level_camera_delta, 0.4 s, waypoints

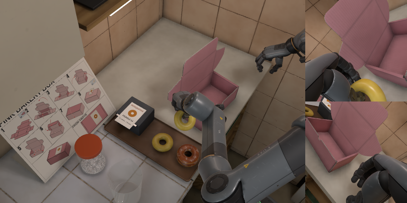R 488 945 942, -1 100 -1, -94 -1 35, 28, tips 17 24 124, 25 69 124, 6 68 125, -13 40 67. L 120 945 714, -6 100 6, 26 7 -96, 15, tips 17 -29 124, 25 -61 124, 6 -60 125, -13 -40 65. Base. Camera 1995, 0 78 63, 100 -1 0

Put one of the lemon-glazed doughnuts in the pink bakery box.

R499500501500500500499t500500499i500500500m500499499r500500500 L614480608498519500498t500499500i500500500m500500499r500500500 B500500500
